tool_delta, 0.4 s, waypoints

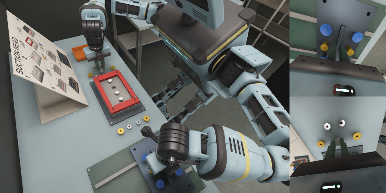R -194 553 604, 0 100 0, 86 0 51, 17. L 87 551 133, 0 100 -1, 86 0 50, 12. Base. Camera 589, 5 79 61, 100 -6 0

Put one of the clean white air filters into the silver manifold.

R478501429499500500495 L500500499500500500488 B500500500
